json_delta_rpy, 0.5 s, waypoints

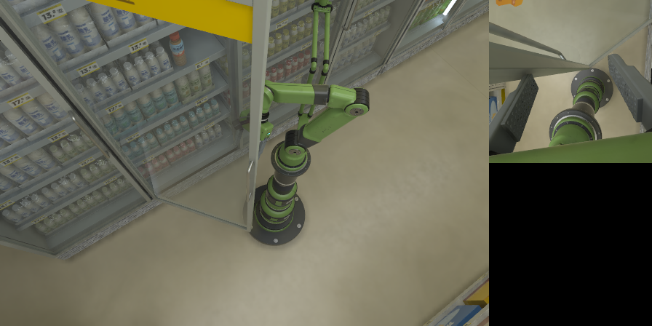R 170 117 123, 17 46 -87, 85 -51 -10, 84. Camera 71 613 1167, 8 -39 -92, -98 -21 0

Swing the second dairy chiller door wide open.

{"arm": {"position": {"x": 25.4, "y": 130.6, "z": 6.9}, "rotation": {"roll": 6.6, "pitch": -5.0, "yaw": 9.1}}}
